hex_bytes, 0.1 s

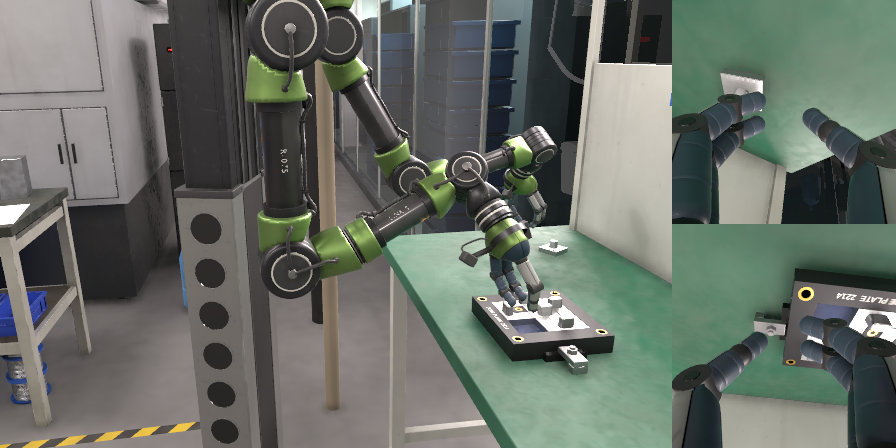R 319 422 900, 33 94 0, -29 10 95, 27, tips 0 -23 146, 12 22 147, -12 22 147. L 521 461 1497, 27 96 10, -62 9 78, 32, tips 0 25 146, 12 -24 146, -12 -24 147. Base. Camera 549, -1 29 96, 100 2 0

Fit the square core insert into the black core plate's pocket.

8EC7CE7B48317F87A2C7C8008008008008008008008008007A676F8677FB83A822BF8800800800800800800800800800800800800
